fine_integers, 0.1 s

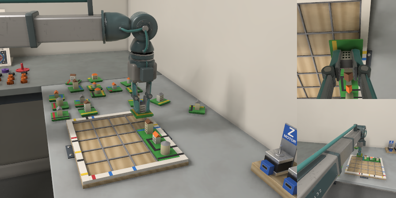R 776 -145 74, 0 0 -100, 100 1 0, 16. Base. Camera 522 -851 404, 34 86 -38, 93 -35 2
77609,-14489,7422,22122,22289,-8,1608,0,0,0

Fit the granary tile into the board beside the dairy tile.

77652,-14562,5225,22079,22358,-3,3,-14,2,0
